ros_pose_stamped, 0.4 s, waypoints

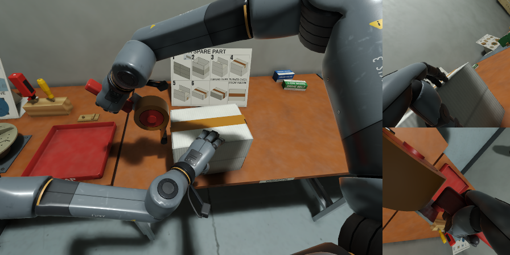R 629 101 1124, 92 19 -33, -37 63 -68, 0, tips 30 73 88, 26 69 119, 6 32 74, -12 26 68. L 422 -161 991, 44 -48 -76, -53 55 -65, 88, tips 17 6 123, 28 -99 125, 6 -100 124, -17 -99 121. Base. Head -14 46. Camera 127 -19 1442, 68 -17 -72, -25 -97 0
right_pose: {position: {x: 0.6288, y: 0.1007, z: 1.1242}, orientation: {x: -0.394, y: 0.714, z: -0.173, w: 0.552}}
right_gripper: {position: 0.0000}
right_thumb: {thumb_x: 0.0296, thumb_y: 0.0726, thumb_z: 0.0878}
right_index: {index_x: 0.0257, index_y: 0.0687, index_z: 0.1187}
right_middle: {middle_x: 0.0056, middle_y: 0.0318, middle_z: 0.0742}
right_ring: {ring_x: -0.0117, ring_y: 0.0255, ring_z: 0.0685}
left_pose: {position: {x: 0.4223, y: -0.1614, z: 0.9910}, orientation: {x: -0.350, y: 0.871, z: -0.322, w: 0.123}}
left_gripper: {position: 0.0883}
left_thumb: {thumb_x: 0.0169, thumb_y: 0.0058, thumb_z: 0.1235}
left_index: {index_x: 0.0283, index_y: -0.0985, index_z: 0.1247}
left_middle: {middle_x: 0.0056, middle_y: -0.0995, middle_z: 0.1243}
left_ring: {ring_x: -0.0173, ring_y: -0.0994, ring_z: 0.1206}
base: {forward: 0.0000, left: 0.0000, turn_left: 0.000}
head: {pan: -0.248, tilt: 0.799}

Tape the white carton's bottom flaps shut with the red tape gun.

right_pose: {position: {x: 0.6300, y: 0.1170, z: 1.1279}, orientation: {x: -0.400, y: 0.715, z: -0.176, w: 0.546}}
right_thumb: {thumb_x: 0.0319, thumb_y: 0.0877, thumb_z: 0.0711}
right_index: {index_x: 0.0246, index_y: 0.0534, index_z: 0.1146}
right_middle: {middle_x: 0.0056, middle_y: 0.0315, middle_z: 0.0680}
right_ring: {ring_x: -0.0117, ring_y: 0.0268, ring_z: 0.0647}
left_pose: {position: {x: 0.4237, y: -0.1606, z: 0.9811}, orientation: {x: -0.355, y: 0.876, z: -0.306, w: 0.114}}
left_gripper: {position: 0.0730}
left_thumb: {thumb_x: 0.0172, thumb_y: 0.0060, thumb_z: 0.1237}
left_index: {index_x: 0.0283, index_y: -0.0946, index_z: 0.1251}
left_middle: {middle_x: 0.0056, middle_y: -0.0836, middle_z: 0.1247}
left_ring: {ring_x: -0.0172, ring_y: -0.0987, ring_z: 0.1207}
